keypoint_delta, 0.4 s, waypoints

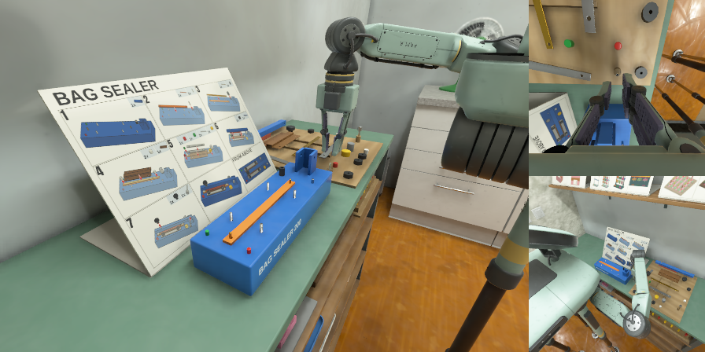R 170 234 641, 0 100 0, 86 0 -51, 18. Base. Camera 323, 0 45 89, 100 0 0

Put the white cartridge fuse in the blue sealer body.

R502543500499499500498500499 B500500500
